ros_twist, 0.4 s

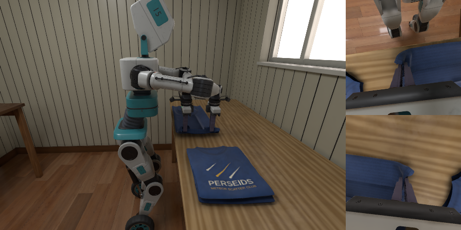R 469 -141 46, 1 9 -100, -7 -99 -9, 8. L 300 -128 48, 0 8 -100, 7 99 8, 7. Base. Camera 107 -1091 507, 11 93 -35, 99 -12 0

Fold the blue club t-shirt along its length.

right_twist: {linear: {x: 0.000, y: 0.004, z: 0.068}, angular: {x: -0.03, y: 0.02, z: 0.01}}
right_gripper: {position: 0.007}
left_twist: {linear: {x: 0.000, y: 0.001, z: 0.068}, angular: {x: -0.02, y: -0.02, z: 0.00}}
left_gripper: {position: 0.007}
cmd_vel: {linear: {x: 0.000, y: 0.000}, angular: {z: 0.000}}
